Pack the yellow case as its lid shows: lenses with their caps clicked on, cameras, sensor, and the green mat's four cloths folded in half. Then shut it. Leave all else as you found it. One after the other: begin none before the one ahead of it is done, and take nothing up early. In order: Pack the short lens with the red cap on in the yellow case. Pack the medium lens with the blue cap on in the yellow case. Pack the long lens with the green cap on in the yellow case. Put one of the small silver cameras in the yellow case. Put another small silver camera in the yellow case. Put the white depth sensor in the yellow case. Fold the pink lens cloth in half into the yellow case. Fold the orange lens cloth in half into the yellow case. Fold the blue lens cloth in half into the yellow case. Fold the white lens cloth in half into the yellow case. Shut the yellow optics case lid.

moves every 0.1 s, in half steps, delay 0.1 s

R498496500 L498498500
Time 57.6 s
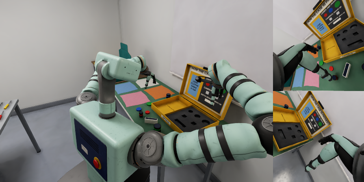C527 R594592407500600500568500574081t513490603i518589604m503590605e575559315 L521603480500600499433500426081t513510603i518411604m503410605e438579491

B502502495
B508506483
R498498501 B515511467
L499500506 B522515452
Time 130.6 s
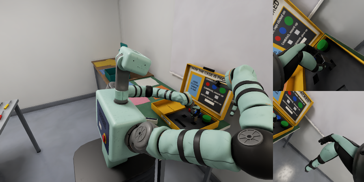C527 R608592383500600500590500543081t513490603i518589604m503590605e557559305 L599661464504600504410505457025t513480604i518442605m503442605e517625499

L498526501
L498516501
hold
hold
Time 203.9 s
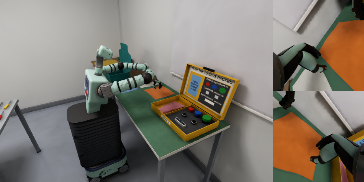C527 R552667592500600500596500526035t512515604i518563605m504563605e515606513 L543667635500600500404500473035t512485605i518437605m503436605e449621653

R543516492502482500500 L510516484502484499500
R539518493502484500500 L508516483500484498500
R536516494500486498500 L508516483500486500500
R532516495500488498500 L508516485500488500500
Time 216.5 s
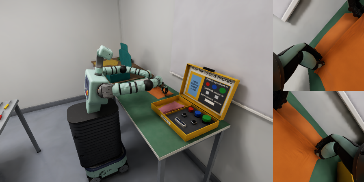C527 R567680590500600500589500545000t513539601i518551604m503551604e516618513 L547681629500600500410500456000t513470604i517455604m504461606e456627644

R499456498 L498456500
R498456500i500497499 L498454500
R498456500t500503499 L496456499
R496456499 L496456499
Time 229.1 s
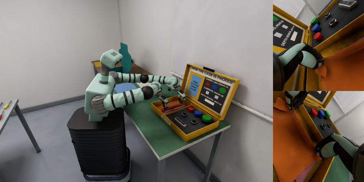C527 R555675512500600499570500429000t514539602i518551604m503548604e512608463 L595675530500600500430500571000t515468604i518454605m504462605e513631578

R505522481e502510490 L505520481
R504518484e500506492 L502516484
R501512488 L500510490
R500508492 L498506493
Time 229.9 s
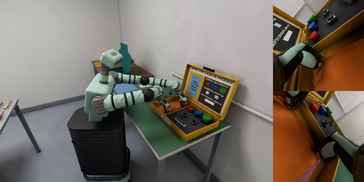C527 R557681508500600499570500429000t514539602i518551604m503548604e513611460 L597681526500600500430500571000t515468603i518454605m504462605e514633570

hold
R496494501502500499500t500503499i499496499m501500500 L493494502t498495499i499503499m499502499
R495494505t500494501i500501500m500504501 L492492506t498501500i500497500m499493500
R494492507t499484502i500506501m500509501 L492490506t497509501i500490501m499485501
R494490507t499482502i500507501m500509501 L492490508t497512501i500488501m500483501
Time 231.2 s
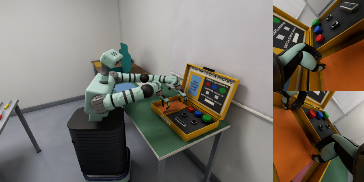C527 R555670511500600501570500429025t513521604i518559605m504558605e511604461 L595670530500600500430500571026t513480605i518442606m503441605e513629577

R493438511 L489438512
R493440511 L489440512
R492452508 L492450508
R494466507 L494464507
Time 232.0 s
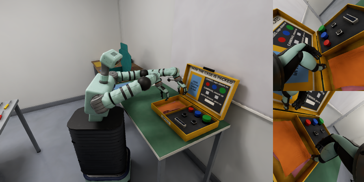C527 R553652516500600500570500429025t513521604i518559605m504558605e508593465 L594652534500600500430500571026t513480605i518442606m503441605e513621581

R497496497
hold
L495496497
hold
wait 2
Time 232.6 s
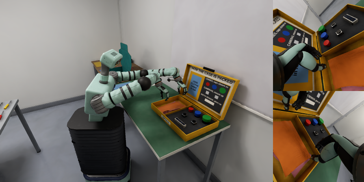C527 R553652516500600500570500429025t513521604i518559605m504558605e508593465 L593652533500600500430500571026t513480605i518442606m503441605e513621581

B498502502
B494509507
B487520514
B480530521
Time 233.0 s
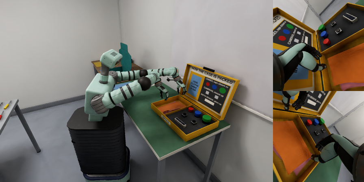C527 R551653521500600501572501430025t513521604i518559605m504558605e506593471 L591653540500600501428499570026t513480605i518442606m503441605e508621588

B474538527
L490494508 B469545532
B466549535
B464551537
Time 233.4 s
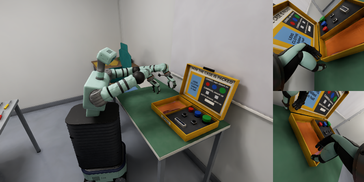C527 R537652550500600500577500436025t513521604i518559605m504558605e498592490 L575652572500600500423500564026t513480605i518442606m503441605e493621608

B464551538
B466550536
B469546533
B473540529
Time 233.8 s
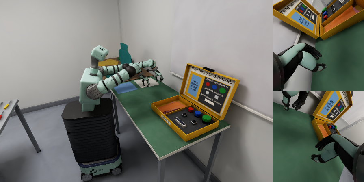C527 R513652589500600500584500446025t513521604i518559605m504558605e480593529 L548652615500600500416501554026t513480605i518442606m503441605e459621644

B478532523
B484522516
B492512509
hold
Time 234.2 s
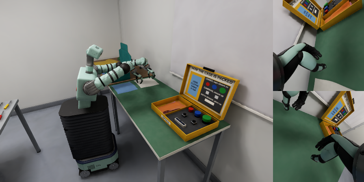C527 R501652605500600500587500451025t513521604i518559605m504558605e472593542 L534652633501600500413501549026t513480605i518442606m503441605e445621656

hold
B499501501
B498502502
B498503502
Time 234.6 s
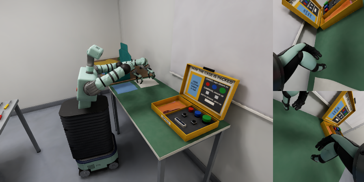C527 R502653604500600501587501451025t513521604i518559605m504558605e471593543 L535653632500600500413500549026t513480605i518442606m503441605e444621657

B497504502
B497505503
B497505504
B496506505
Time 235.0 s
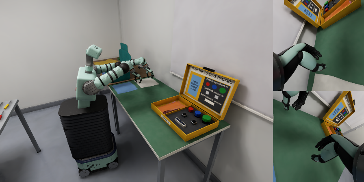C527 R499652608500600500587500452025t513521604i518559605m504558605e470593545 L532652636500600500412500548026t513480605i518442606m503441605e441621659

B495507505
B495508505
B495508505
B495508506
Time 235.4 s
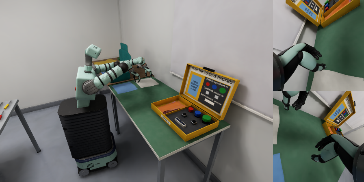C527 R495652612500600500588500453025t513521604i518559605m504558605e467593549 L528652641500600500412500547026t513480605i518442606m503441605e437621662

B494508506
B494509506
B494509506
B494509507
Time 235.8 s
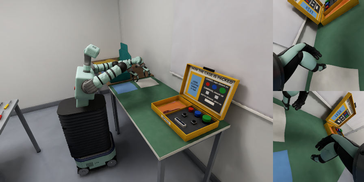C527 R491652617500600500589500455025t513521604i518559605m504558605e464593554 L523652647500600500411500545026t513480605i518442606m503441605e432621666

B494509507
B495509506
B495508506
B494508506
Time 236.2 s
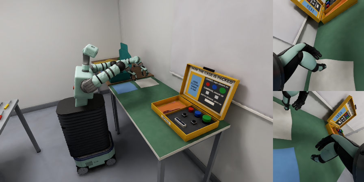C527 R486652623500600500590500456025t513521604i518559605m504558605e460593559 L517652653500600500410500544026t513480605i518442606m503441605e426621671

B495508505
B495507505
B495507505
B496506505
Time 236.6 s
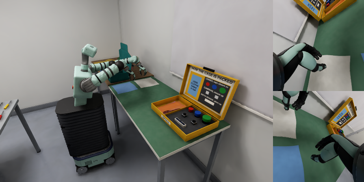C527 R481652628500600500591500458025t513521604i518559605m504558605e456593564 L512652658500600500409500542026t513480605i518442606m503441605e420621675

B497506504
B497505503
B497504503
B498503503
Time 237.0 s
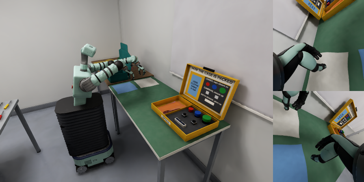C527 R478652631500600500591500459025t513521604i518559605m504558605e454593567 L509652662500600500409500541026t513480605i518442606m503441605e417621677

B498503502
hold
hold
hold
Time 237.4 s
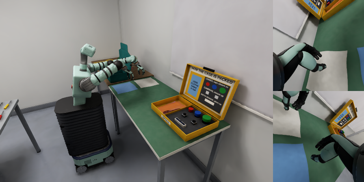C527 R477652632500600500591500459025t513521604i518559605m504558605e454593567 L508652663500600500409500541026t513480605i518442606m503441605e415621678

hold
B499501501
hold
B499502501
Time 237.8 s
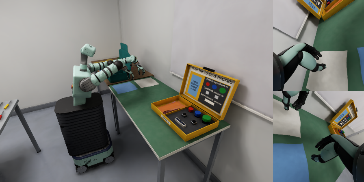C527 R477653632500600500591500459025t513521604i518559605m504558605e453593568 L508652663500600500409500540026t513480605i518442606m503441605e415621678

B499503502
B498503502
B498503502
B498503502
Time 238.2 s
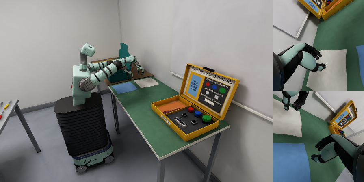C527 R476652633500600500592500460025t513521604i518559605m504558605e453593569 L506653665500600500408500540026t513480605i518442606m503441605e414621679

B498503502
B497504503
B497504503
B498504503
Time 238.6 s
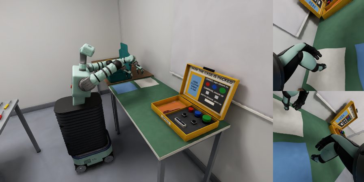C527 R473652636500600500592500461025t513521604i518559605m504558605e451593571 L503652667500600500408500539026t513480605i518442606m503441605e411621681

B498504503
B497504503
B497504503
B497505503
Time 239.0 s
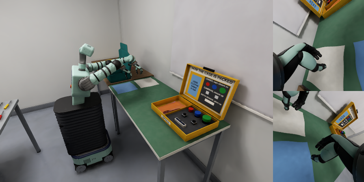C527 R471652638500600500592500462025t513521604i518559605m504558605e449593573 L501652670500600500408500538026t513480605i518442606m503441605e408621683

B497505503
B497504503
B497504503
B497504503
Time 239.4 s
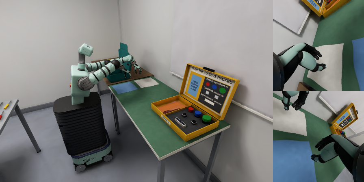C527 R469652640500600500593500462025t513521604i518559605m504558605e447593575 L498652673500600500407500538026t513480605i518442606m503441605e406621685

B497504503
B498504503
B498504503
B498503502
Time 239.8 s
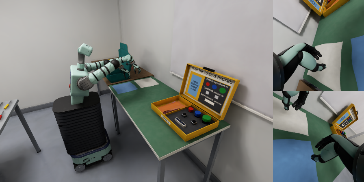C527 R466652643500600500593500463025t513521604i518559605m504558605e445593578 L495652675500600500407500537026t513480605i518442606m503441605e402621687

B498503502
hold
B499502501
hold
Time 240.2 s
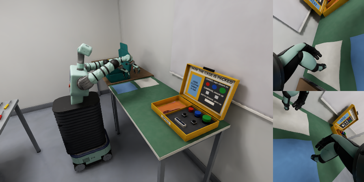C527 R465652644500600500593500464025t513521604i518559605m504558605e444593579 L494652677500600500407500536026t513480605i518442606m503441605e401621688

B499501501
hold
hold
hold
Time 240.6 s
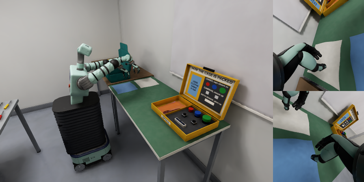C527 R464652645500600500593500464025t513521604i518559605m504558605e444593579 L493652677500600500407500536026t513480605i518442606m503441605e400621688

hold
R499500496500498500500t500496500i500503500m500504500 L495500497500498500500t500502500i500497500m500498500
R498502493500496500500t500491500i500508500m500508500 L490502498500496500500t500508500i500492500m500492500
R497504489500494500500t500492500 L486502499500494500500
R497506485500492500500 L480506497500492500500
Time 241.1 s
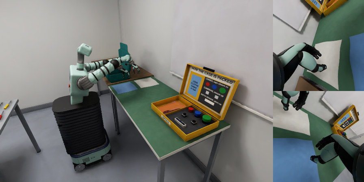C527 R464653644500600500594500466038t512514604i518565605m504565605e445593578 L492653677500600500406500533038t513486605i518435606m503435606e398622690

R498508481500488500500 L474508496500488500500
R499510477500484500500 L470510497500486500500
R499510477500482500500 L466512496500484500500
R500512475500482500500 L462512495500480500500
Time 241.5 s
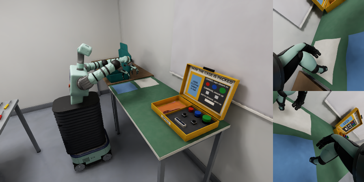C527 R464656640500600500597500477042t512512604i518567605m504566605e449593573 L486656677501600500403501523041t513488605i518434606m503433606e392623696

R500514475500480500500 L458514494500478502500
R500516475500478500500 L457514492498478501500
R502514476500478500500 L453516491498478500500
R502516476500476502500 L451516488500478500500
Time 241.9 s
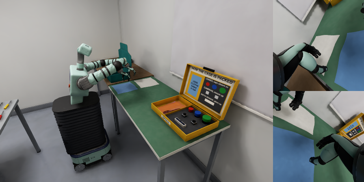C527 R464660635500600500600500491042t512512604i518567605m504566605e452594567 L478660676501600500400501508042t513488605i518434606m503433606e386623701

R502516476500476502500 L450516486500476502500
R503516478500476500500 L450516486500476502500
R503518480500476500500 L450516484500476502500
R502516484500476500500 L451518482500476502500
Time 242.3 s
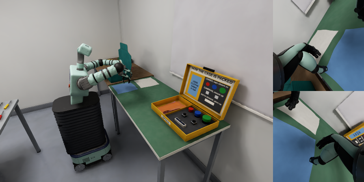C527 R465664630500600500599500512042t512512604i518567605m504566605e457596558 L466664673501600500401501488042t513488605i518434606m503433606e377623707

R501516486500476500500 L453518480500476502500
R501518486500478500500 L455516481500478502500
R501518488502480500500 L457516481500480502500
R502516490502480500500 L460516480500480500500
